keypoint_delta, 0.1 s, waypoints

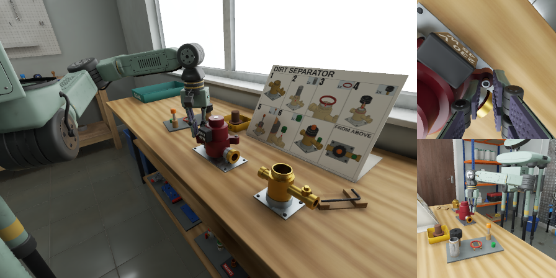R -56 295 657, 0 100 0, -98 0 21, 15. Base. Camera 390, -3 45 89, 100 7 0

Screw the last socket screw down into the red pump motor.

R494500498491500532509500468 B500500500
